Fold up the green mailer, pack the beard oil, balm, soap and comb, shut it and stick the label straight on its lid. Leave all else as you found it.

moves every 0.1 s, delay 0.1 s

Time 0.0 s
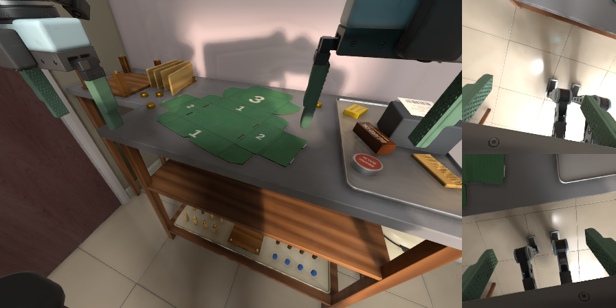C540 R538531294500600501595501467110e594502248 L440539312500600500595500468110e379492266 E519540

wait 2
R500501500 L500501500
Re501498500 Le500497500
hold
Re501495499 Le499494501
Re502495499 Le499492501
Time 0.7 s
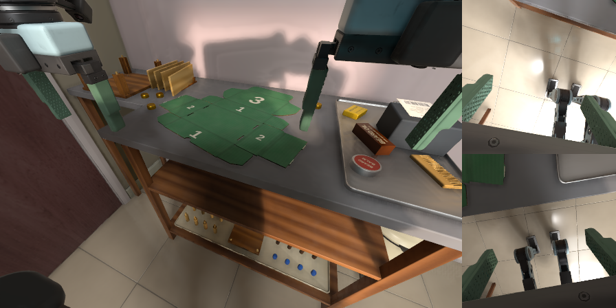C540 R538533294500600501595501467110e595502248 L440540313500600500595500468110e379492267 E519540

Re502493499 Le499490500
R500502500e502494499 Le499491501
Re502492498 L500501501e499490501
Re502492498 Le499489501
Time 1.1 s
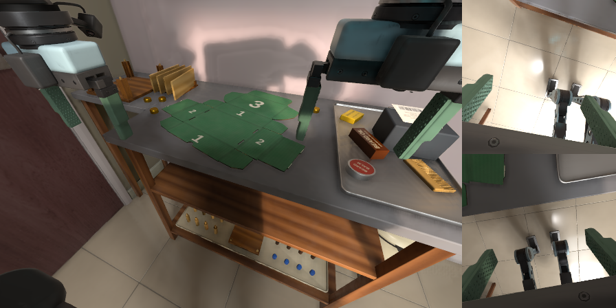C540 R539538296500600501595501467110e596505249 L441545314500600500595500468110e379494269 E519540

Re502491498 Le499487501
Re502491498 Le499486501
Re502490498 Le500485502
Re502490498 Le500485502
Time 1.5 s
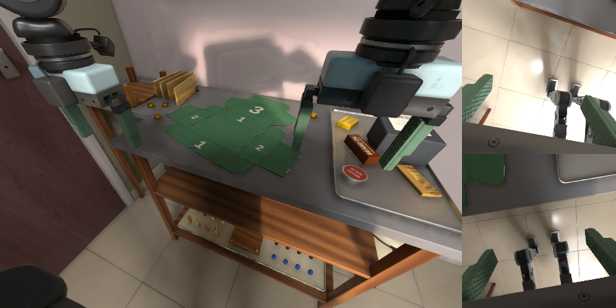C540 R539546298500600501595501467110e598509251 L442553317500600500595499468110e380495272 E519540

Re502489498 Le500484502
Re502489499 Le500484503
Re502488498 Le500484503
Re501488498 L499501501e501484503
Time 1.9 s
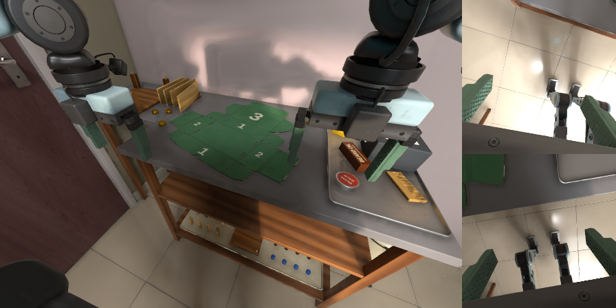C540 R541556301500600501595501467110e599513253 L443563320500600500595499468110e381497276 E519540

Re501489499 Le501484503
Re501489499 L500500500e501484503
Re501489499 Le502485504
Re501490499 Le502485504
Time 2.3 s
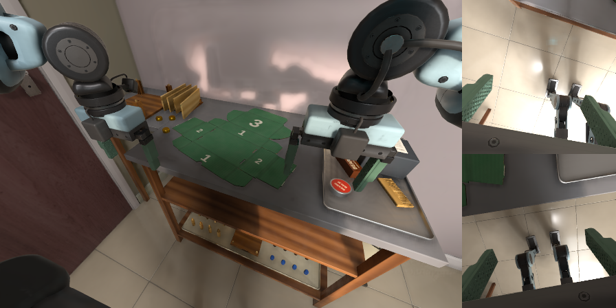C540 R541564304500600501595500467110e600517255 L443572322500600500595499468110e382500279 E519540

Re501490499 Le502485504
R500501499e501489499 Le503485504
Re501489499 Le503485504
R500500500e500490500 Le503486505
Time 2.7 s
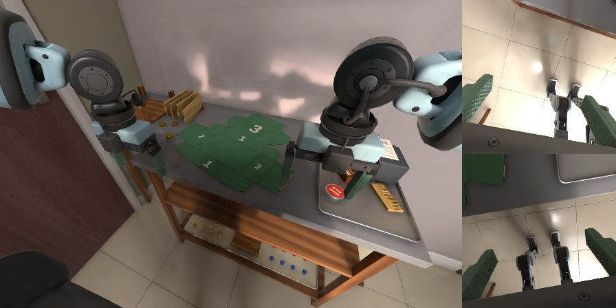C540 R542573306500600501595500467110e602521257 L444580324500600500595499468110e384502283 E519540

Re500489500 Le503485505
Re499488499 Le504484505
Re499488499 Le505484506
Re499488499 Le505484506
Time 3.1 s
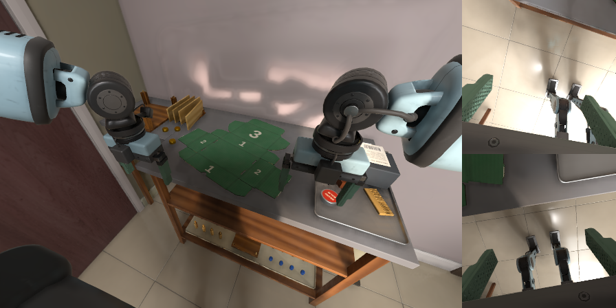C540 R543582308500600501595500467110e602525259 L445590326501600499595499468110e386504287 E519540

Re499487499 Le506484506
R500500500e498487499 Le506484506
Re498487499 Le507484506
Re497487498 L500500501e507484506
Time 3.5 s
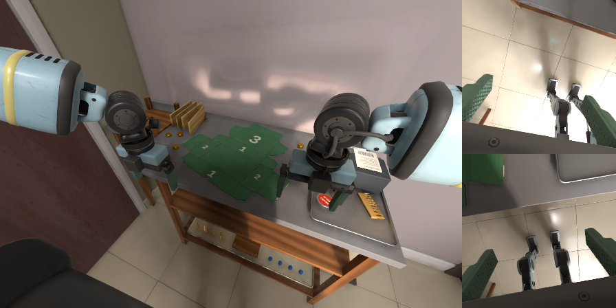C540 R544592311500600501595500467110e603530262 L446600329500600499595499468110e390507293 E519540

R500500500e497489498 Le507487506
Re497490498 Le506489504
Re497492498 Le505491503
R500499500e498492498 Le504492502
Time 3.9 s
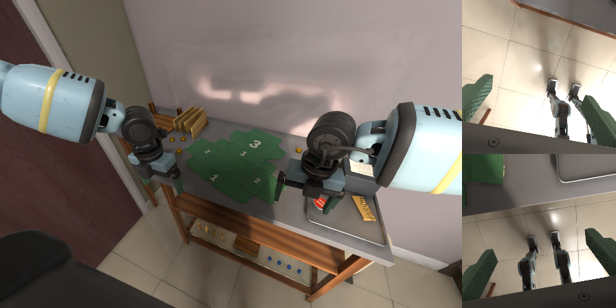C540 R545603315500600501595500468110e602534265 L447610334500600499595499468110e395510300 E519540

R500498500e498492498 L500498500e504492502
R500499499e498495498 L500499499e503494501
Re498494498 Le501495500
L500499500
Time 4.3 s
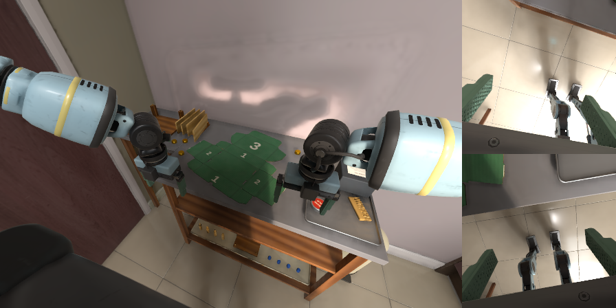C540 R546607318500600501595500467110e602537267 L448615336501600499595499468110e397513304 E519540

R500498501
hold
hold
hold
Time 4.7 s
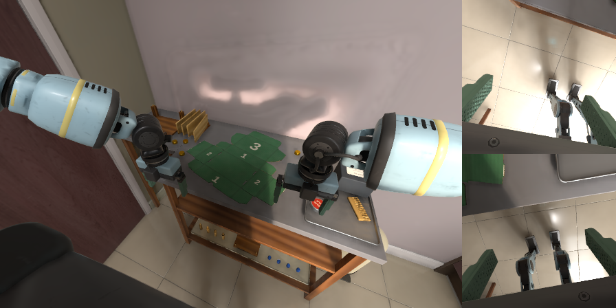C540 R546608318500600501595500467110e602537267 L448615337501600499595499468110e397513304 E519540

hold
R500499500 B501501500
B507503499
B518508499
B529513498
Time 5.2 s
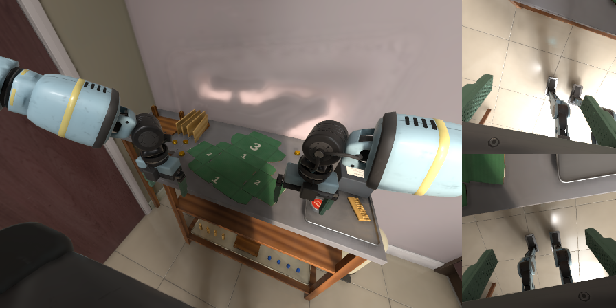C540 R546607319500600501595501467110e602537270 L448615337501600500595499468110e397513307 E519540

B539517497
B547521497
B553524496
B557525496
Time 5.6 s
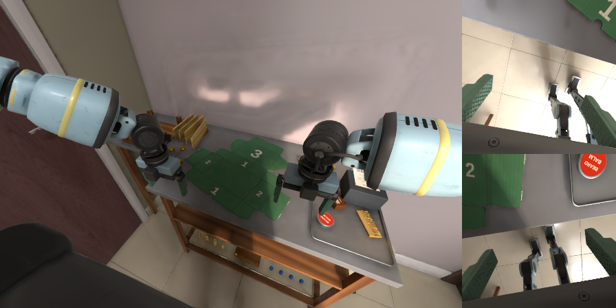C540 R546608318500600501595500467110e602537267 L448615337501600500595499468110e397513304 E519540

B559526496
B558526496
B555525496
B550523496
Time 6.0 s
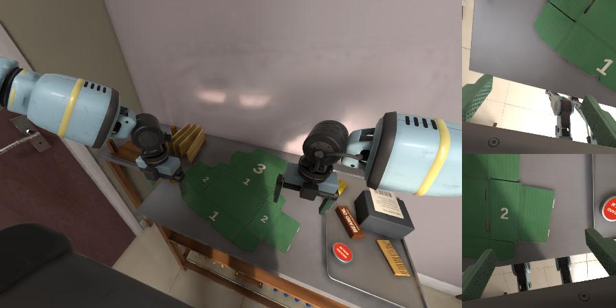C541 R546608318500600501595500467110e602537267 L448615336501600499595499468110e397513303 E519540

B543519497
B535515497
B525511498
B514506499
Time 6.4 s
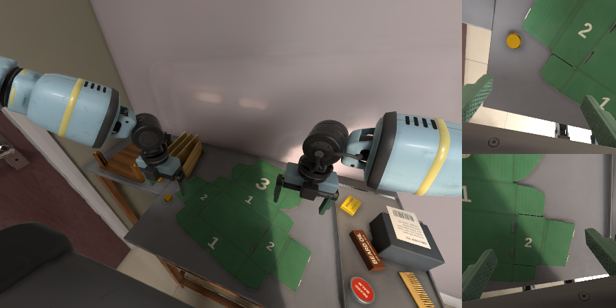C541 R546608318500600501595500467110e602537266 L448615336501600499595499468110e397513303 E519540

hold
hold
hold
hold
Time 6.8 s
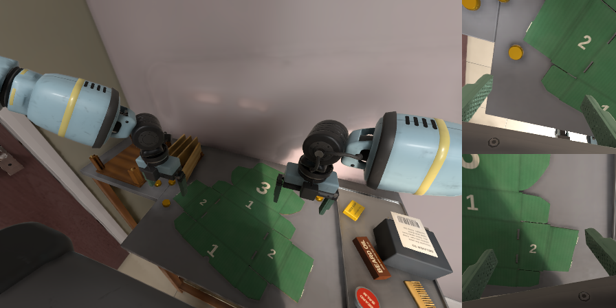C540 R546607318500600501595500467110e602537268 L448615337501600500595499468110e397513304 E519540

hold
hold
hold
E499500
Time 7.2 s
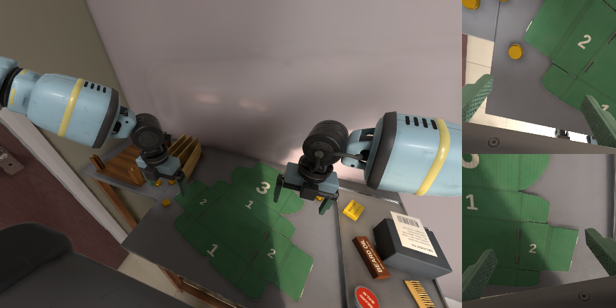C540 R546608318500600501595500467110e602537267 L448615337501600499595499468110e397513304 E519540

E486507
E458520
E425535
E401546
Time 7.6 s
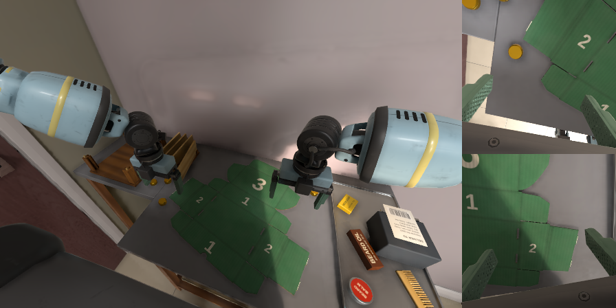C543 R538607323500600501597500477110e598536277 L438614332501600500597499477110e390512294 E513543

E395548
E411541
E443526
hold
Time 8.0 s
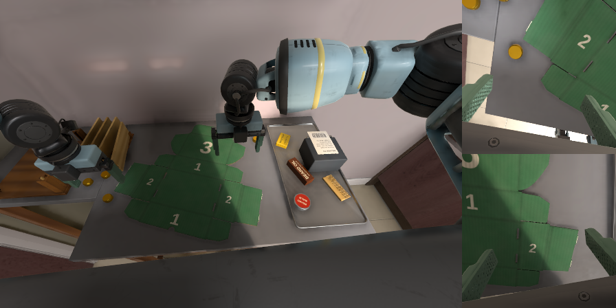C554 R496603332499600501598500518110e569532315 L402610300501600500598499519110e373508246 E489554

hold
hold
hold
hold
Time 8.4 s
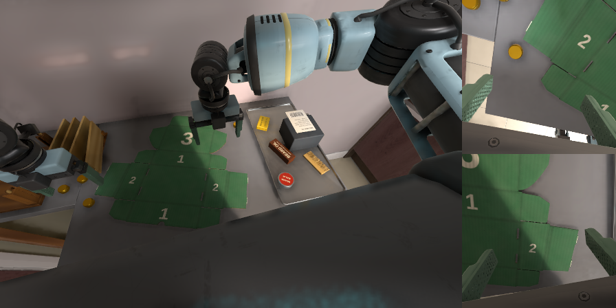C556 R490602332499600501597500524110e564531320 L397609294501600500597499525110e372508238 E486556

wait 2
R499501499
R497502495498502502500
R493502490495504504500
R489503486493506505500
R486503481490508507500
